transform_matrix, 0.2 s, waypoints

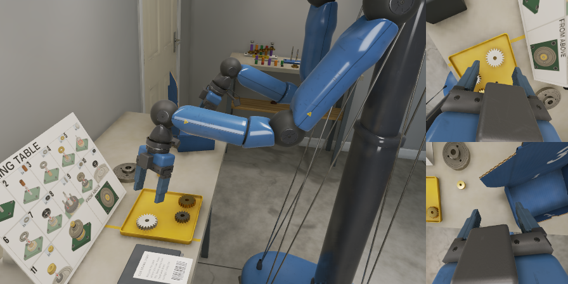R 468 -188 162, 47 0 -88, 0 -100 0, 80. L 610 199 106, 18 20 -96, 74 -67 0, 75. Base. Camera 512 983 666, -8 -89 -45, -100 6 6
right matrix: 0.883 -0.002 0.469 0.468 -0.002 -1.000 0.000 -0.188 0.469 -0.001 -0.883 0.162; gripper: 0.080
left matrix: 0.643 0.743 0.184 0.610 0.715 -0.669 0.204 0.199 0.275 0.001 -0.961 0.106; gripper: 0.075
base: 0.000 0.000 0.000

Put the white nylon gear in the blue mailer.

right matrix: 0.883 -0.002 0.470 0.468 -0.002 -1.000 0.000 -0.188 0.470 -0.001 -0.883 0.163
left matrix: 0.645 0.741 0.187 0.612 0.713 -0.671 0.204 0.202 0.277 0.002 -0.961 0.086
